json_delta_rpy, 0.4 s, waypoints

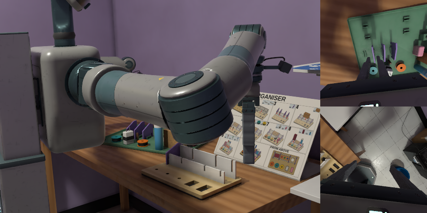R 349 -480 972, 0 0 -100, -63 -78 0, 128. L 512 615 837, 0 0 -100, 49 -87 0, 24. Base. Camera -253 -1192 1269, 45 87 -20, 88 -47 -4

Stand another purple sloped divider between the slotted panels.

{"right": {"position": {"x": 0.0, "y": -0.2, "z": -0.1}}, "left": {"position": {"x": 0.8, "y": -2.0, "z": -58.8}, "rotation": {"roll": 0.2, "pitch": -0.1, "yaw": 0.1}}, "base": {"forward": 0.0, "left": -0.1, "turn_left": 0.0}}
